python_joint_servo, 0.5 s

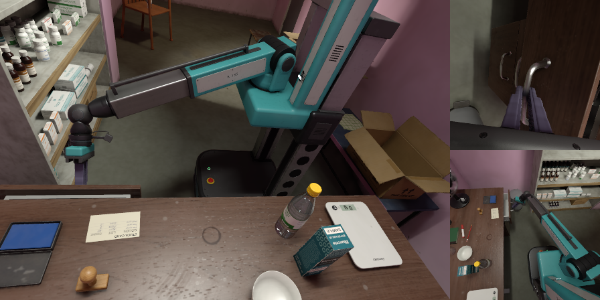R joints -18 75 248 38 -67 6, 754 391 48, 0 59 -81, 1 81 59, 12. Torso joints 536. Camera 471 927 796, -24 -70 -67, -97 15 19
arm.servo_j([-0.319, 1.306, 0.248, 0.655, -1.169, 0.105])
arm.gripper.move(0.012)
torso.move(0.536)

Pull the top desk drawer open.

arm.servo_j([-0.151, 1.298, 0.219, 0.640, -1.267, -0.048])
arm.gripper.move(0.000)
